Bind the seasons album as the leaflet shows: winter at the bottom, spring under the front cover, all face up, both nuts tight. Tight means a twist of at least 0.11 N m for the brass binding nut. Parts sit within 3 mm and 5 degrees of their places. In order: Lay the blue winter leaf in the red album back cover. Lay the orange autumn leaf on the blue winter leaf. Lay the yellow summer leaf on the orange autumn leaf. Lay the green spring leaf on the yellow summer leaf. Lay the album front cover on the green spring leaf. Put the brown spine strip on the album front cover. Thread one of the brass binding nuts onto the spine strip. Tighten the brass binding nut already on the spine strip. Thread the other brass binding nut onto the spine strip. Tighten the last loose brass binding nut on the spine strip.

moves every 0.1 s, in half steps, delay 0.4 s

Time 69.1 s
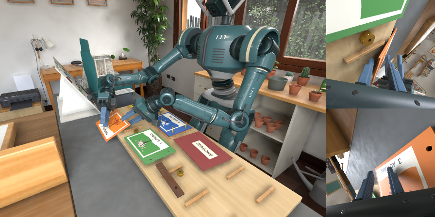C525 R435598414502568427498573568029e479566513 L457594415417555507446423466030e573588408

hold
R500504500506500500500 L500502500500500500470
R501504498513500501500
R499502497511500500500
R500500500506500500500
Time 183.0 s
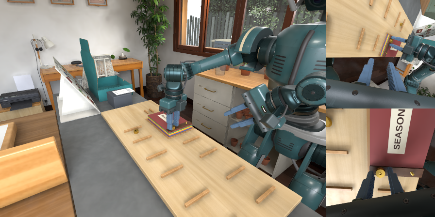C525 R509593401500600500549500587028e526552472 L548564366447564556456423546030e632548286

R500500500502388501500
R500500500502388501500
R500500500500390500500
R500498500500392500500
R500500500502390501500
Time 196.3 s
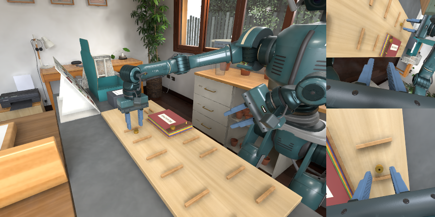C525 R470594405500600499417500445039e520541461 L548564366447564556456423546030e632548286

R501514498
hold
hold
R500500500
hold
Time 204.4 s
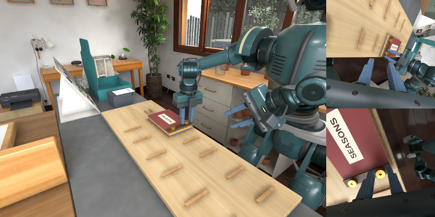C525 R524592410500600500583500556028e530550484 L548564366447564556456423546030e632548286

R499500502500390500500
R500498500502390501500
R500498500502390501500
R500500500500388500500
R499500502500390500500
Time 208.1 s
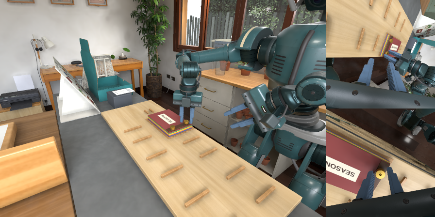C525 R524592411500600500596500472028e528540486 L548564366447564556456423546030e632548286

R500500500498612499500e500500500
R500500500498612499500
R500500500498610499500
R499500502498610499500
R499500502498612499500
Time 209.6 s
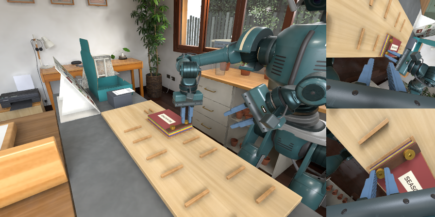C525 R523592411500600499400500492017e529544485 L548564365447564556456423546030e632548286

R504500501501612498500
R504500501499610497500
R504500501499610497500
R504500500499610497500
R504500500499612497500
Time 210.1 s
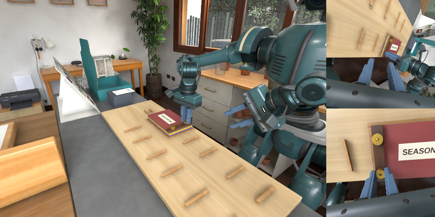C525 R523592411500600500442500581017e529546485 L548564366447564556456423546030e632548286

R504500500498610499500
R504500500498610499500e502504501
R504500500498612499500
R504500500499604497500
R504500500499566497500
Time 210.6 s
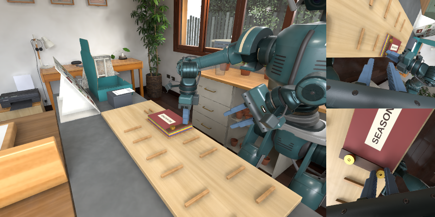C525 R523592411500600500539500592017e530549484 L548564366447564556456423546030e632548286

R503500499498524499500
hold
hold
R503500499500454500511
R503500499500408500500
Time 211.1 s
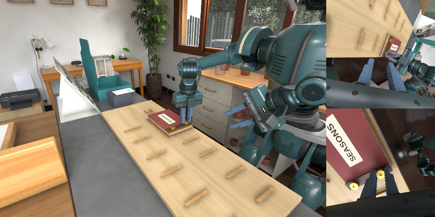C525 R523592411500600500596500527017e531550484 L548564366447564556456423546030e632548286

R501500498500390500500
R500500500502388501500
R499500502502390501500
R500498500500388500500
R500500500500390500500
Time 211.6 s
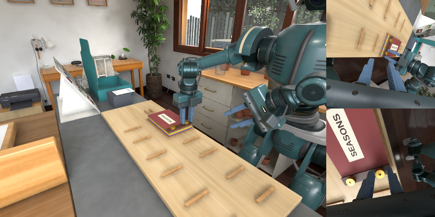C525 R524592411500600500577500564028e530549484 L548564366447564556456423546030e632548286

R500500500499390502500
R500500500501390503500
R500500500502390501500
R500500500502388501500
R500500500500388500500
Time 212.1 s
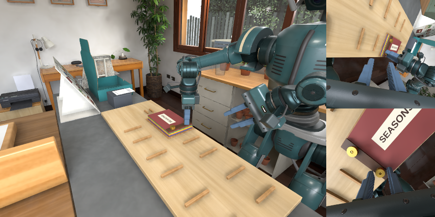C525 R524592411500600500486500599028e530547485 L548564366447564556456423546030e632548286

R500498500500390500500
R500500500500390500500
R500500500502388501500
R500500500502388501500
R500500500500388500500
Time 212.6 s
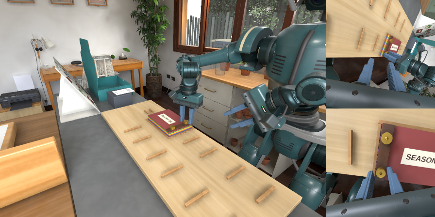C525 R524592411500600500413500549028e529545485 L548564366447564556456423546030e632548286

R500500500500388500500
R500500500500390500500e497486503
R500500500502390501500
R500498500502390501500
R500498500500388500500
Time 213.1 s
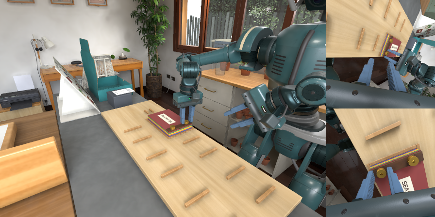C525 R524592411500600500418500442028e529543485 L548564366447564556456423546030e632548286

R500500500500390500500
R500502500502388501500
R500500500502388501500
R500498500500388500500
R500500500500390500500
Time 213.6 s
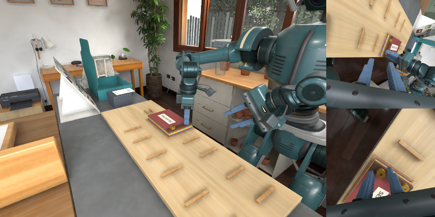C525 R524592411500600500506500400028e528541486 L548564366447564556456423546030e632548286

R500500500502398501500
R500500500502434501500
R500500500500476500500
hold
R499500502500500500500
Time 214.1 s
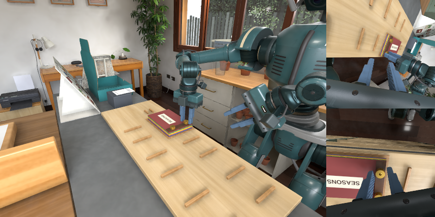C525 R524592411500600500583500444028e528540486 L548564366447564556456423546030e632548286

hold
R500500500
R500500500500508500471
R500500500500546500500
R500500500498586499500
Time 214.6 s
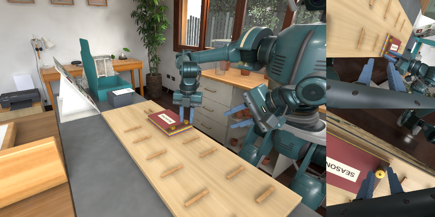C525 R524592411500600500596500471028e528540486 L548564366447564556456423546030e632548286

R503500499498606499500
R501500498500610500500e498498499
R500500500498610499500
R500500500498612499500
R500500500498612499500
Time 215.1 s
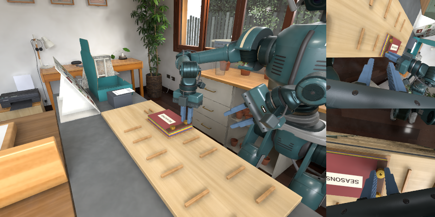C525 R524592411500600500568500427017e528541486 L548564366447564556456423546030e632548286

R500500500498612499500
R500500500498610499500
R499500502498610499500
R499500502498610499500
R501500503500610500500
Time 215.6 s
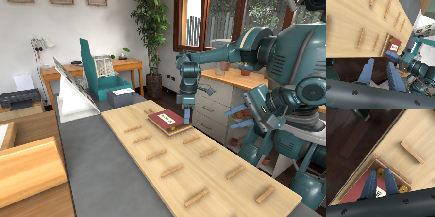C525 R524592411500600500473500404017e528541485 L548564365447564556456423546030e632548286

R501500503500610500500
R501500503501612498500
R501500503499612497500
R503500503498612499500
R503500503501610498500
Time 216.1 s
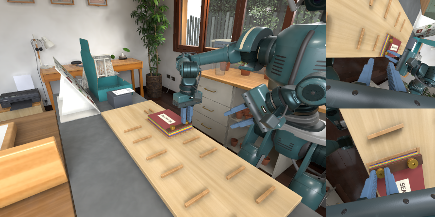C525 R524592411500600500404500472017e528543485 L548564365447564556456423546030e632548286

R503500503501610498500
R504500501501610498500e500502500
R504500501499612497500
R506500502499610497500
R506500502499610497500
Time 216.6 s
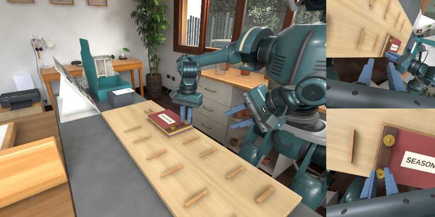C525 R523592411500600500426500568017e529546485 L548564365447564556456423546030e632548286

R506500500499610497500
R506500500499610497500
R504500500499612497500
R504502500499610497500
R504500500498612499500
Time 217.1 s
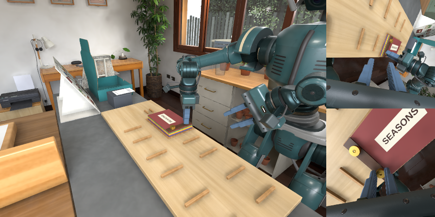C525 R523592411499600500519500598017e530547485 L548564366447564556456423546030e632548286

R504500500498602499500
R505500498498564499500
R503500497498524499500
hold
R503500499
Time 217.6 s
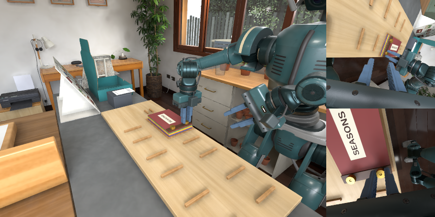C525 R523592411500600500593500536017e531550484 L548564366447564556456423546030e632548286

R503500499501492498511
R503500499500454500500
R500500500500412500500
R500500500500392500500
R500500500500390500500
